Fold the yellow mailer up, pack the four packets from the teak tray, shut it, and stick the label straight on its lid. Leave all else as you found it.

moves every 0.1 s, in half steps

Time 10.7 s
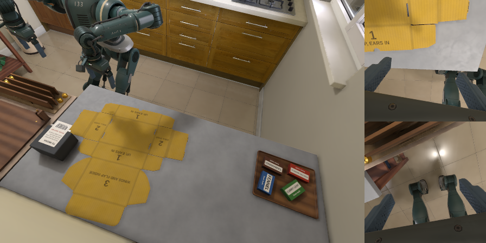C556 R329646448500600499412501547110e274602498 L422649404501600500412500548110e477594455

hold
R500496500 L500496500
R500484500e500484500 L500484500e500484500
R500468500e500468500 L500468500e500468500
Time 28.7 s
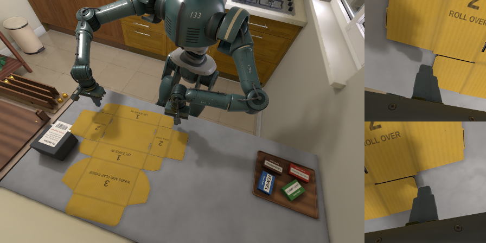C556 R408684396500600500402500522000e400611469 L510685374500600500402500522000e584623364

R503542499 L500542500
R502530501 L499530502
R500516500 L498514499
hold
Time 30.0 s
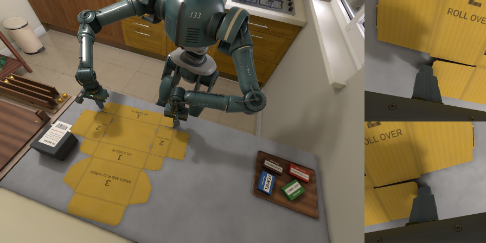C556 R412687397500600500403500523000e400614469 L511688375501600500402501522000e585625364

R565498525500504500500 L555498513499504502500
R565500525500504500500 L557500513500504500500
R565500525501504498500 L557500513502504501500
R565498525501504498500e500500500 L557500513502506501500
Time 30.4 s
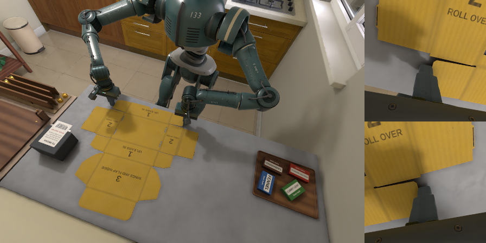C556 R424687402499600500403499525000e400615471 L522688377501600499403501525000e597621367

R568498524501504498500 L558498512
R568500524499504497500 L558498512499504502500
R567500526499504497500 L557500513499506502500
R567498526501504498500 L557500513
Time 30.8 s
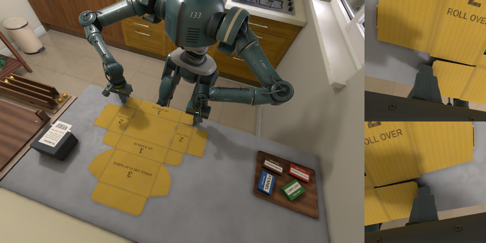C556 R440686408500600500404500529000e400616471 L537688380500600499404500529000e610616372

R566498524500504500500 L555498513502504501500
R562500522500504500500 L554498512502504501500
R539500515 L531500509
R516500504 L508500506500502500500
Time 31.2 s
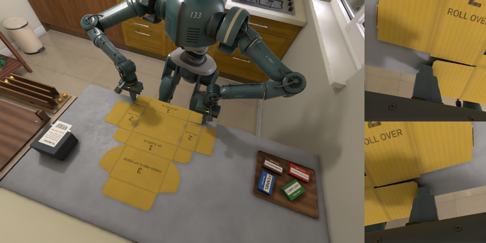C556 R451686413499600500405499531000e402618468 L548688382500600500405500531000e619611378

R504500500
L497498501
hold
R504494500 L496492500
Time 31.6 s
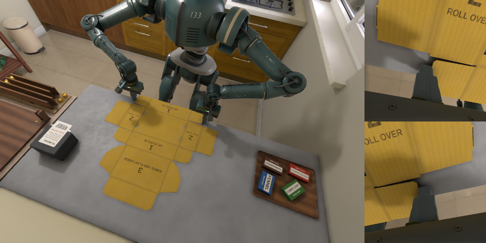C556 R451686413499600500405499531000e402618468 L548687382501600500405501531000e619611378

R505486498 L493486501
R508478497 L490478502
R510474496 L490474504
R513472495e500486489 L487472505
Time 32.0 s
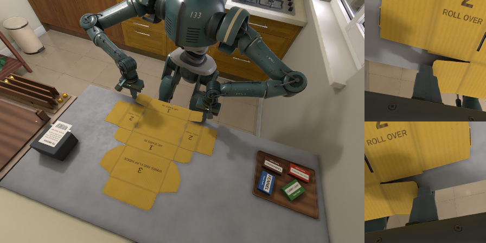C556 R453682413499600500405499531000e402617467 L547683382501600499405501531000e619610377

R511476494498498495500e497486497 L488476503502500505500
R496492500494498482500e486494533 L503492499506500518500
R478510506491500470500 L520510493509500530500
R478532506488502467500 L519530495512500533500
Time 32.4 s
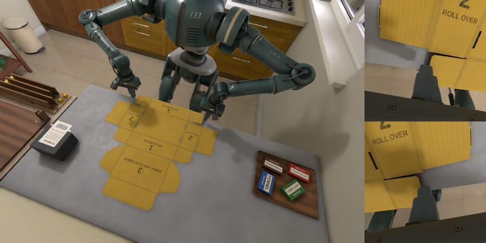C556 R451681413511599497405512531000e399616474 L548682382489599503406488531000e626605383

R493546501487500469500 L505544498510500533500
R505536498493500480500 L494534499507500520500
R513512495497500492500 L488512503502500510500
R513492495496500490500 L487492505503500512500
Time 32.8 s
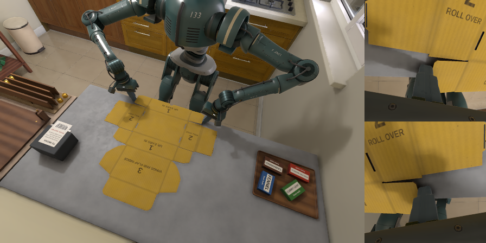C556 R452687412527596491409529529000e399619481 L547688382472596509409471530000e629602386

R510478496493500480500 L490478504507500520500
R516470494492500473500 L482470506509500525500
R522466494491500475500 L477466508509500525500
R527468492494500484500 L472466510504500517500
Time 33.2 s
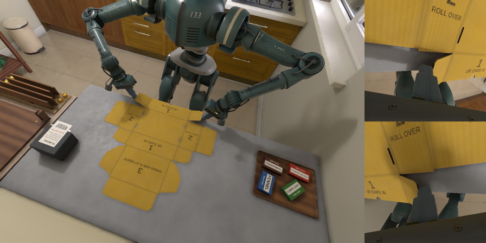C556 R455680411543589485415546527000e398619486 L544682383456589514415454527000e633598390

R533472490500500496500 L467468510500500504500
R535478489505500509500 L467478512498502490500
R535486489508500521500 L464486513496500479500
R540492487510500528500e517488420 L460492513493500471500
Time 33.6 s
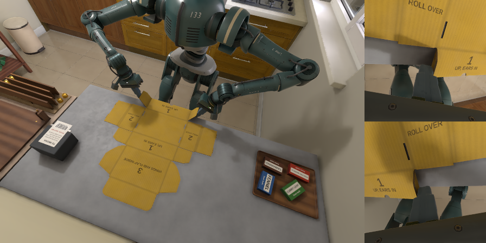C556 R461677409537592488412539529000e399618478 L538677385463592513412461528000e629602386

R541494485510500533500 L458494512490500467500
R543500486510500533500 L455500514487500469500e406556430
R545508486510500533500 L453508513487500469500
R541518485511500531500 L458518512489500469500
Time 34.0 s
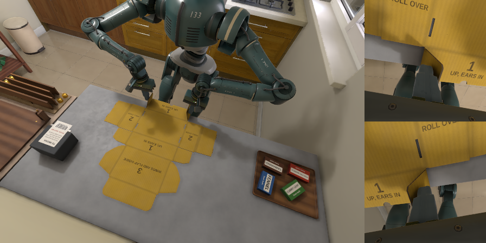C556 R472677406510599496405511531000e407617458 L527678389489599503406489531000e608615371

R536524487510500528500 L464524513492500473500
R530530491506500518500 L469530511494500482500
R525534493 L475534509
R517536496 L484536506
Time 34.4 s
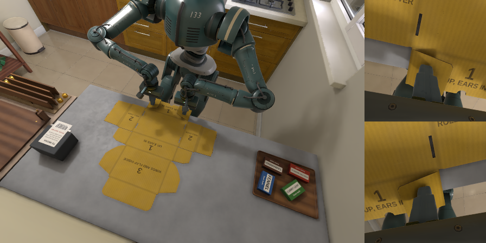C556 R478683404499600500405499531000e416619446 L521684391501600499405501531000e591623366

R510532498 L492532503
R504520500 L497520501
hold
hold
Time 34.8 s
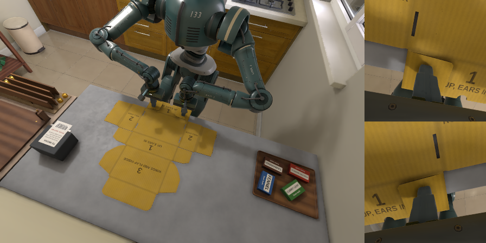C556 R479687404500600500405500531000e418622445 L520687391500600499405500531000e590625366

R497484501 L501484498
R493460501 L505460498
R479440504 L520440493
R465434511e468458519 L537434490
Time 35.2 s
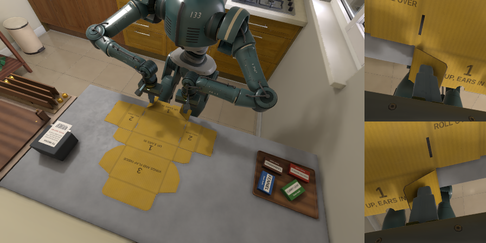C556 R476677404500600500405500531000e415618446 L523678390500600500405500531000e593622366

R453430515e459452530 L547430485
R446434510 L549434477
R439458474 L535458443
R436484436 L514484410
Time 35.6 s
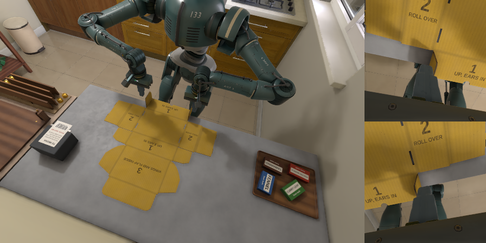C556 R465666404500600500405500531000e408609452 L531667383500600499405500531000e605612368

R433496417 L504494393
R434496415 L502496392
R436496416 L503496395e502484496
R436500416 L503500395
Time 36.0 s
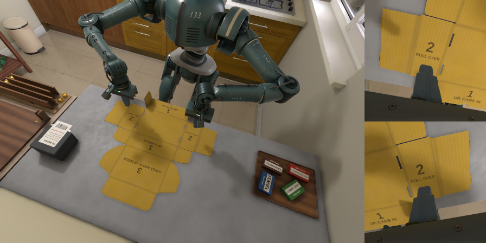C556 R451665386500600501405500531000e410608449 L532666360500600500405500531000e607608368

R435512418e524492469 L503512395
R437526419 L503526397
R440538422497500501500 L503538401
R447546430 L503544412
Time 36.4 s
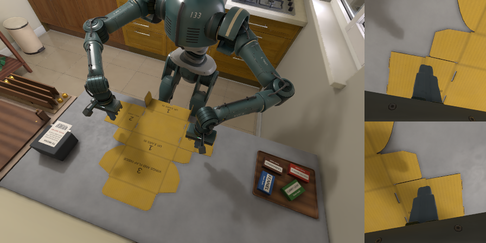C556 R437670368501600501405501531000e417608440 L533671337500600500405500531000e602610366

R468532458 L502530449
R488512486
hold
L499500502
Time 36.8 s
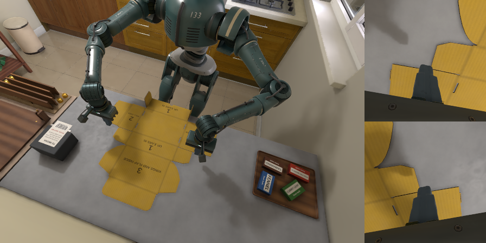C556 R432673362500600500405500531000e422610436 L533674330500600500405500531000e599611365

R503506499 L498506499
R503526499 L498526499
R502546501 L496546500
R501556503 L496556500
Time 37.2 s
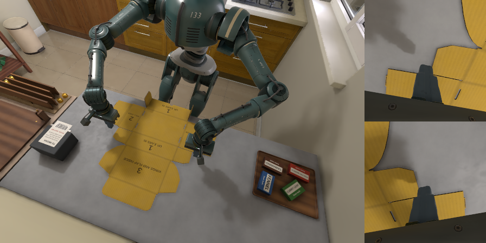C556 R433681362500600500405500531000e423613436 L533681330500600500405500531000e598613365

R502554501 L496554500
R504544502 L497544501
R503530499 L500530500
R500514500 L500514500
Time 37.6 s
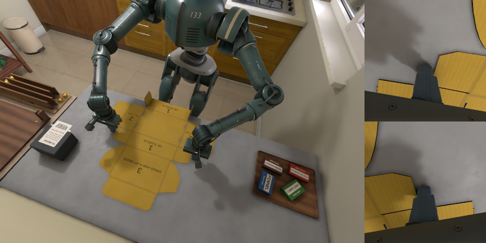C556 R433689362500600500405500531000e426617436 L532690330500600500405500531000e596617365

hold
L498502499
R500504500
L497502501
R505502498 L493500501
R510500496 L488500503
